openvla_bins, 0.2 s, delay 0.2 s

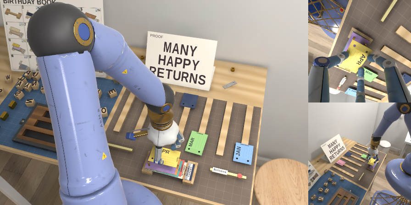R 31 145 931, 7 62 78, 30 -76 57, 48, tips 0 -38 147, 22 18 149, -22 18 149. Base. Camera 896, -7 -62 -78

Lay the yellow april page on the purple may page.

128 129 128 128 128 128 58 128 128 128 128 128 128 128 128 128 128 128 128
